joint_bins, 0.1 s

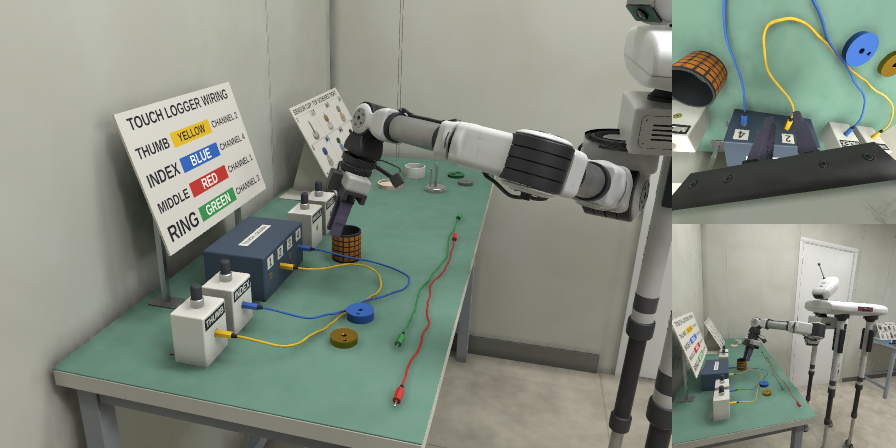R joints -70 109 84 108 -91 -82 -69, 757 142 123, 30 16 -94, -48 88 0, 26. Torso joints 505. Base. Camera 398 1232 563, 29 -89 -35, -95 -31 -1

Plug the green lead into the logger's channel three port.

121 124 124 133 131 121 117 59 129 128 128 128
